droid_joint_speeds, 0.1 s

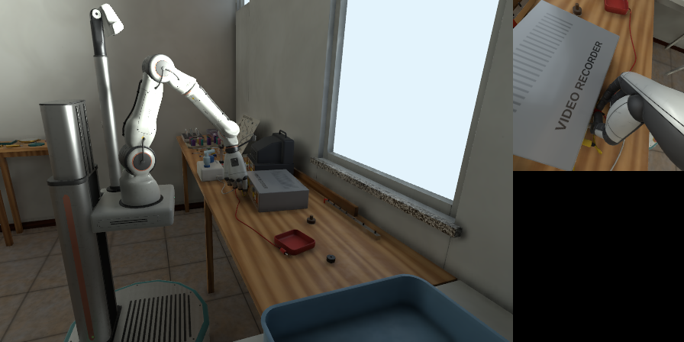R joints -23 12 124 -36 50 129, 523 146 838, 25 39 -88, -9 -90 -43, 0, tips 24 54 154, 26 80 157, 9 64 89, -15 61 80, -31 60 72. Torso joints 462. Base. Camera 241 -1221 1358, 23 93 -30, 97 -24 2

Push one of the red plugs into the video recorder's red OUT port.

[-0.01, -0.01, 0.01, 0.00, 0.00, 0.01, 1.00, 0.000, -0.025, 0.009, -0.004, 0.026, 0.010, 0.000, -0.005, 0.020, 0.000, 0.000, 0.000, 0.000, 0.000, 0.000, 0.000, -0.003, 0.000, 0.00]
